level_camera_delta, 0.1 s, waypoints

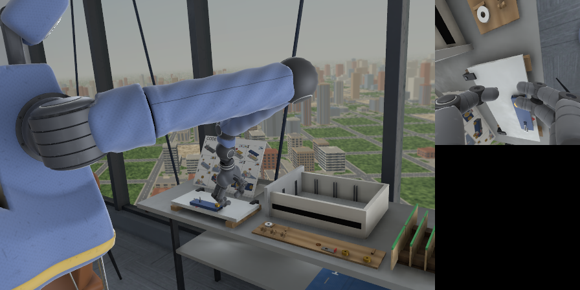R 17 575 1393, 4 93 37, -84 23 -49, 30, tips 0 -27 158, 15 25 160, -15 25 160. Base. Camera 684, -2 23 97, 100 8 0

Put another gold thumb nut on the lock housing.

R518497484511499498499t500500500i500500500m500500500 B500500500
